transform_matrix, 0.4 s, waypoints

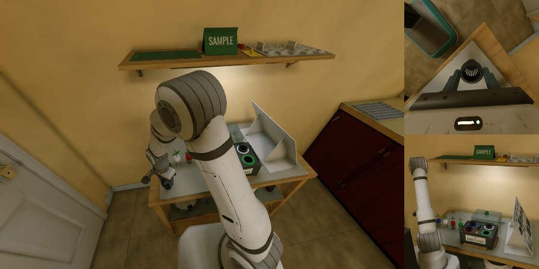R 380 286 99, 1 1 -100, 54 84 2, 54. Base. Camera 7 142 750, 73 -7 -68, -10 -100 0
matrix: -0.839 0.545 0.011 0.380 0.545 0.838 0.012 0.286 -0.003 0.017 -1.000 0.099; gripper: 0.054
base: 0.000 0.000 0.000

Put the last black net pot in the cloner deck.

matrix: -0.838 0.545 0.011 0.401 0.545 0.838 0.003 0.163 -0.007 0.009 -1.000 0.182; gripper: 0.051
